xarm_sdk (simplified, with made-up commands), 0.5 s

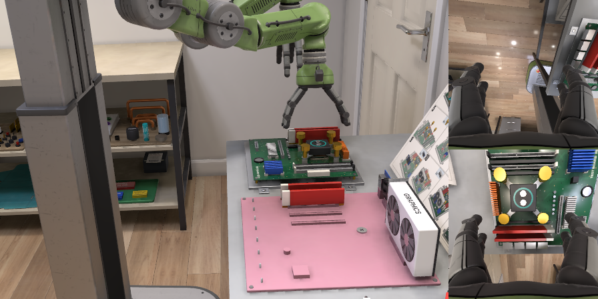R 493 105 86, 2 -24 -97, -100 -8 -1, 126, tips 18 -77 145, 18 77 145, -18 77 145, -18 -78 145. L 435 357 168, 0 0 -100, 13 -99 0, 126, tips 18 74 147, 18 -74 147, -18 -74 147, -18 74 147. Base. Camera 368 -1186 588, -8 91 -41, 100 7 -4
right.set_servo_cartesian([492.9, 104.9, 86.4, -179.7, -13.9, -85.5])
right.set_gripper_position(850)
right.move_thumb(18.4, -76.6, 145.4)
right.move_index(18.4, 76.9, 144.8)
right.move_middle(-18.4, 77.4, 144.5)
right.move_ring(-18.4, -77.8, 144.6)
left.set_servo_cartesian([435.3, 356.6, 168.3, 179.9, 0.2, 7.6])
left.set_gripper_position(850)
left.move_thumb(18.4, 74.0, 146.6)
left.move_index(18.4, -74.1, 146.5)
left.move_middle(-18.4, -74.1, 146.5)
left.move_ring(-18.4, 74.1, 146.5)
base.move(0.0, 0.0, 0.0)

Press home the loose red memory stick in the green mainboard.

right.set_servo_cartesian([492.9, 104.6, 86.4, -179.7, -13.9, -85.5])
right.set_gripper_position(712)
right.move_thumb(18.4, -63.5, 146.8)
right.move_index(18.4, 57.5, 146.5)
right.move_middle(-18.4, 57.9, 146.4)
right.move_ring(-18.4, -58.3, 146.5)
left.set_servo_cartesian([435.2, 356.3, 168.4, 179.9, 0.2, 7.6])
base.move(-0.1, -0.1, 0.0)
